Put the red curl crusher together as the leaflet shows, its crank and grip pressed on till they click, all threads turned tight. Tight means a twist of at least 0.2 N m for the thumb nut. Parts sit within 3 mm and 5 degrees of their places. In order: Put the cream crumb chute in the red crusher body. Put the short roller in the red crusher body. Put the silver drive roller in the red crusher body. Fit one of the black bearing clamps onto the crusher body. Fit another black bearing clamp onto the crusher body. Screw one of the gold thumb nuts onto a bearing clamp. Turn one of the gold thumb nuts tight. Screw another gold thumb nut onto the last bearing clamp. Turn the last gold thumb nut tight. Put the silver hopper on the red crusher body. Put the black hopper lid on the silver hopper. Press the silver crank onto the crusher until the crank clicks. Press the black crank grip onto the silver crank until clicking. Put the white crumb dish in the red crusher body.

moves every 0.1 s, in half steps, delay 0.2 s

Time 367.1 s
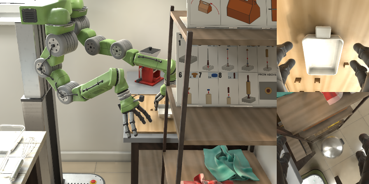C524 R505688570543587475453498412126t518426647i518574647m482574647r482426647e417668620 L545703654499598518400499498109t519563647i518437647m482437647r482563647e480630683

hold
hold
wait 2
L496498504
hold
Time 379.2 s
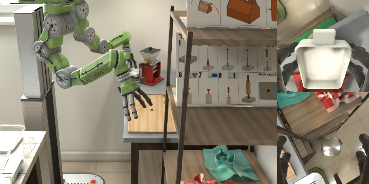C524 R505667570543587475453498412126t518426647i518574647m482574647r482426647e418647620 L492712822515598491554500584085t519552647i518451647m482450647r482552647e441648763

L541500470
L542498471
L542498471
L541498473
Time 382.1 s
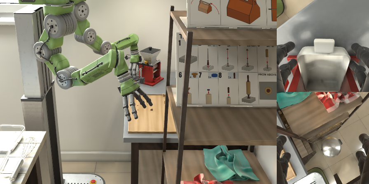C524 R505667570543587475453498412126t518426647i518574647m482574647r482426647e418648620 L503713814515598491554499584101t519559647i518441647m482441647r482559647e445649760

L473498513
hold
hold
hold
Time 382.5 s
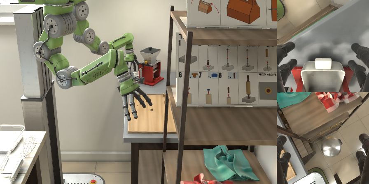C524 R505667570543587475453498412126t518426647i518574647m482574647r482426647e418648620 L497713818515598491554499584101t519559647i518441647m482441647r482559647e442649761

Lt500494500i500504500m500504500r500495500
Lt500488500i500510500m500510500r500490500
Lt500489500i500511500m500511500r500489500
Lt500493500i500511500m500511500r500489500
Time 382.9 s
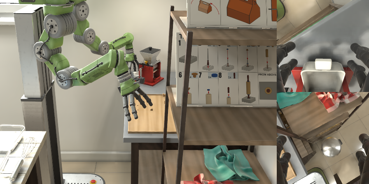C524 R505667570543587475453498412126t518426647i518574647m482574647r482426647e418648620 L497713818515598491554499584091t519553647i518446647m482445647r482554647e443649761

Lt500496500i500511500m500511500r500489500
Lt500497500i500511500m500511500r500489500
Lt500495500i500510500m500510500r500490500
Lt500493500i500505500m500505500r500495500
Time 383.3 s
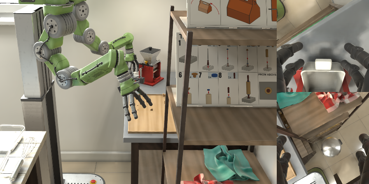C524 R505667570543587475453498412126t518426647i518574647m482574647r482426647e418648620 L497713818515598491554499584069t519545647i518459647m482459647r482541647e443649761

Lt500491500i500504500m500504500r500496500
Lt500497499i500507499m500507499r500493499
Lt500490498i500518496m500518496r500482496
Lt500498500i500502500m500502500r500498500
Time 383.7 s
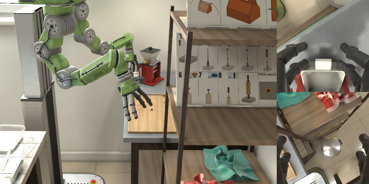C524 R505667570543587475453498412126t518426647i518574647m482574647r482426647e418648620 L497713818515598491554499584054t519537647i518467647m482466647r482533647e443649761

L506498494i500494501m500494501r500506501
L518498487t500502501
L527498481
L531498477
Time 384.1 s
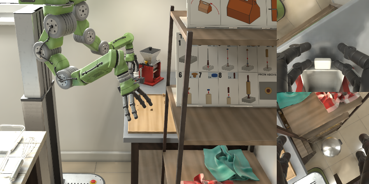C524 R505667570543587475453498412126t518426647i518574647m482574647r482426647e418648620 L499713817515598491554499584050t519534647i518468647m482468647r482532647e443649761

L529498478
L527496481
L520496486
L514498488
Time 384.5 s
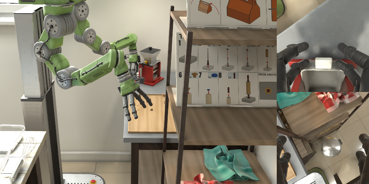C524 R505667570543587475453498412126t518426647i518574647m482574647r482426647e418648620 L505713813515598491554499584051t519534647i518466647m482466647r482533647e446649759

L508498491
hold
hold
Lr500501500
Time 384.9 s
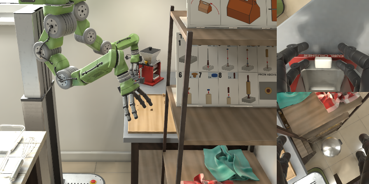C524 R505667570543587475453498412126t518426647i518574647m482574647r482426647e418648620 L507713812515598491554499584051t519534647i518466647m482466647r482533647e447649759

hold
L490496504
L469496517r500502500
L455476526t500505500i500494500m500495500r500507500
L452444526t500511500i500489500m500489500r500511500
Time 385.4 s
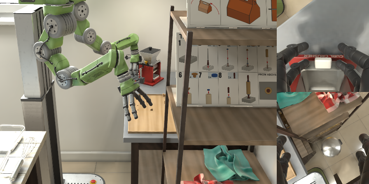C524 R505667570543587475453498412126t518426647i518574647m482574647r482426647e418648620 L505713813515598491554499584051t519534647i518466647m482466647r482534646e446649759

L464416520t500513500i500487500m500487500r500512500
L478408512
L487420504
L493440502r500502500
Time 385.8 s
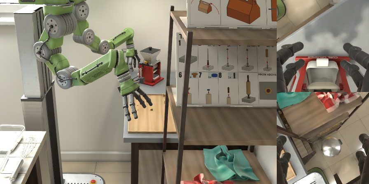C524 R504667570543587475453498412126t518426647i518574647m482574647r482426647e418648620 L498699818516598492554499584077t519547647i518454647m482454647r482546647e443646761

L497464500
hold
hold
L496498499
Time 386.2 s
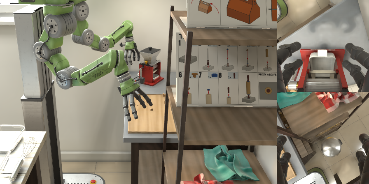C524 R505667570543587475453498412126t518426647i518574647m482574647r482426647e418648620 L497690818515598491554499584079t519548647i518453647m482452647r482548647e443643762

hold
hold
hold
hold
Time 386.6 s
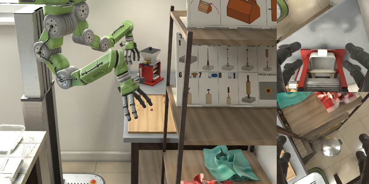C524 R505667570543587475453498412126t518426647i518574647m482574647r482426647e418648620 L497690818515598491554499584079t519548647i518453647m482452647r482548647e443643762

hold
hold
hold
hold
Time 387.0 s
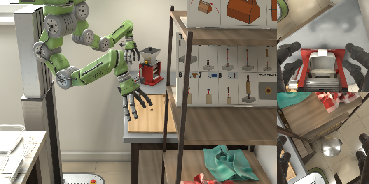C524 R505667570543587475453498412126t518426647i518574647m482574647r482426647e418648620 L497690818515598491554499584079t519548647i518453647m482452647r482548647e443643762

hold
hold
hold
hold
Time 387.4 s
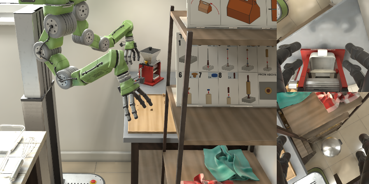C524 R505667570543587475453498412126t518426647i518574647m482574647r482426647e418648620 L497690818515598491554499584079t519548647i518453647m482452647r482548647e443643762

done
